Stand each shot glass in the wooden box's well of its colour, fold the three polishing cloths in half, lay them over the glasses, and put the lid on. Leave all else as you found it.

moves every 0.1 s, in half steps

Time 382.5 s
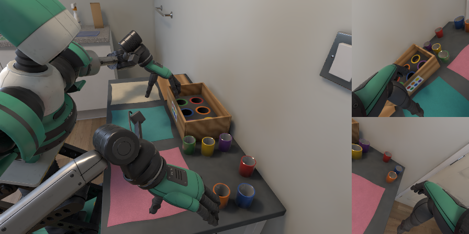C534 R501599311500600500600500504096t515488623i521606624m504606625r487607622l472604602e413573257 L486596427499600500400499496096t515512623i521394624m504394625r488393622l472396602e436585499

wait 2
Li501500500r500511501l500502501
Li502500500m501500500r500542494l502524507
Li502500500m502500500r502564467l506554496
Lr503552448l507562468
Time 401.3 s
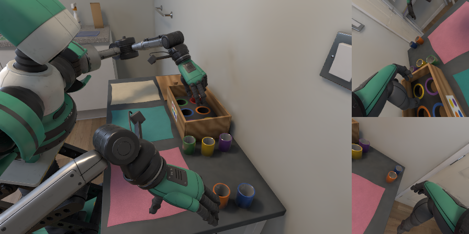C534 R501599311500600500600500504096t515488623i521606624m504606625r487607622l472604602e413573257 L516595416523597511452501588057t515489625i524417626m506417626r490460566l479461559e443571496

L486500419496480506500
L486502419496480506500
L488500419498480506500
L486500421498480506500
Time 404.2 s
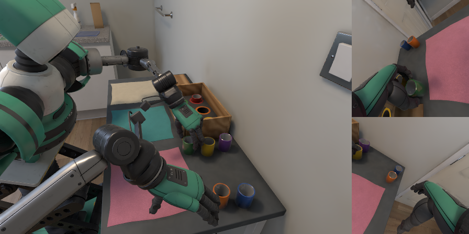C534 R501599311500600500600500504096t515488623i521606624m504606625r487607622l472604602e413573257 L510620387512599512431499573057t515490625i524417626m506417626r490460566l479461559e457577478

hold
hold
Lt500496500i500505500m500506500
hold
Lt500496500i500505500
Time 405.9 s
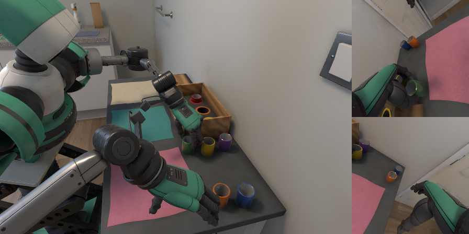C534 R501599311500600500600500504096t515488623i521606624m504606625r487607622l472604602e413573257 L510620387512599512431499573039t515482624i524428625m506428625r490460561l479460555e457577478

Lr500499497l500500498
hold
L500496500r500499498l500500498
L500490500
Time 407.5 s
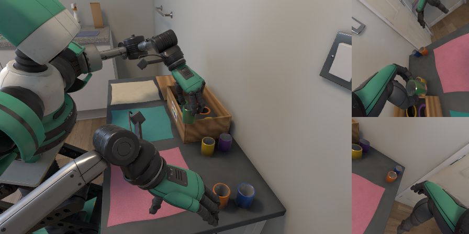C534 R501599311500600500600500504096t515488623i521606624m504606625r487607622l472604602e413573257 L510589394513599511438500578039t515482624i524428625m506428625r490457556l478458551e456566481

L494490570500508500500
L494496576502510500500
L494498580502510500500
L494500580500508502500e451504548
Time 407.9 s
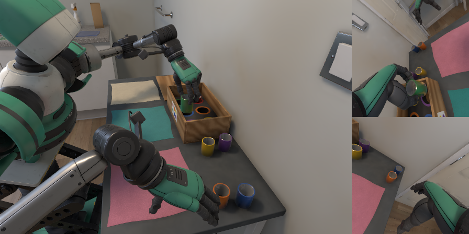C534 R501599311500600500600500504096t515488623i521606624m504606625r487607622l472604602e413573257 L509589410514598510443500582039t515482624i524428625m506428625r490457556l478458551e447568491

L494500580500508502500
L494500580500510500500
L494500578500510500500
L494500578502510500500
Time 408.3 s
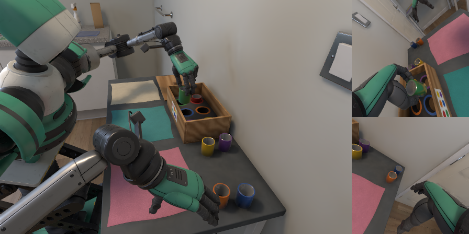C534 R501599311500600500600500504096t515488623i521606624m504606625r487607622l472604602e413573257 L508589427515599508449500586039t515482624i524428625m506428625r490457556l478458551e437569500

L494498580502508500500
L494498580502508502500
L496498580500510502500
L494500580500510500500
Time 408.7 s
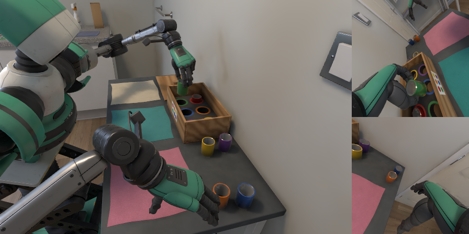C534 R501599311500600500600500504096t515488623i521606624m504606625r487607622l472604602e413573257 L507589443515599507455500589039t515482624i524428625m506428625r490457556l478458551e428570505

L494502574500508500500
L495508566502508500500
L497514552502506500500e471496511
L498520536500504502500
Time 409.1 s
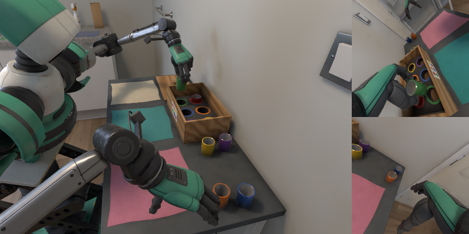C534 R501599311500600500600500504096t515488623i521606624m504606625r487607622l472604602e413573257 L506591456516598507459500591039t515482624i524428625m506428625r490457556l478458551e420570508

L499524524
L497532514500502500500
L500536508
L500538502
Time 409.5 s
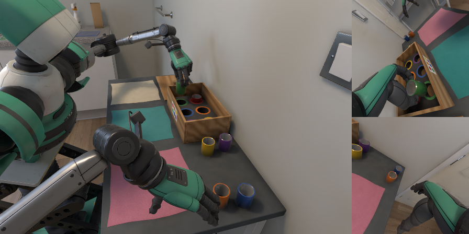C534 R501599311500600500600500504096t515488623i521606624m504606625r487607622l472604602e413573257 L506598459516599507460500592039t515482624i524428625m506428625r490457556l478458551e417571509

L500540500
L498542500
L498536500
L500524500
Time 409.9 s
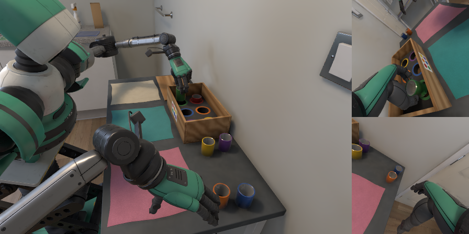C534 R501599311500600500600500504096t515488623i521606624m504606625r487607622l472604602e413573257 L505606459516599507460500592039t515482624i524428625m506428625r490457556l478458551e415573510

L500512500
hold
hold
hold
L500500500
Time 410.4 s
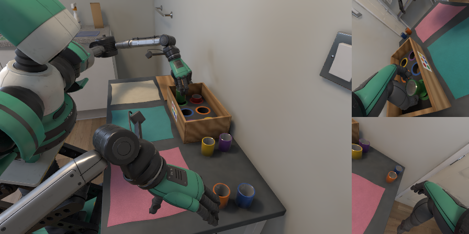C534 R501599311500600500600500504096t515488623i521606624m504606625r487607622l472604602e413573257 L506607459516599507460500592039t515482624i524428625m506428625r490457556l478458551e415573510

L500504498
L498508498
L498512498
L500516500
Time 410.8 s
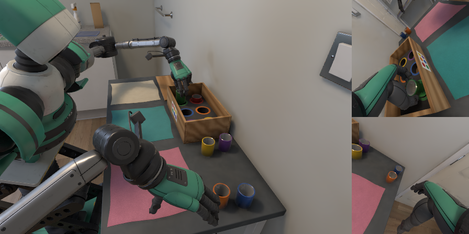C534 R501599311500600500600500504096t515488623i521606624m504606625r487607622l472604602e413573257 L505609459516599507460500592039t515482624i524428625m506428625r490457556l478458551e415573510

L500518500
L500518500
L498518500
L498518500
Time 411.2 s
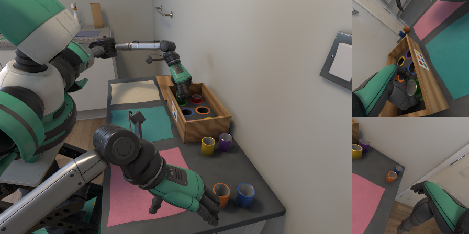C534 R501599311500600500600500504096t515488623i521606624m504606625r487607622l472604602e413573257 L505614459516599507460500592039t515482624i524428625m506428625r490457556l478458551e415574510

L500518500
L500516500
L500514500
L500510500
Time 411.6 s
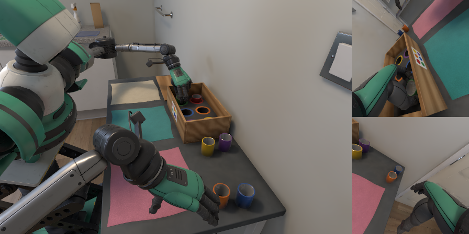C534 R501599311500600500600500504096t515488623i521606624m504606625r487607622l472604602e413573257 L505617459515599507460500592039t515482624i524428625m506428625r490457556l478458551e414575510

L500506500
hold
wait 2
Lt500491499i500504500m500505499
Lt500499500i500501500m500501500
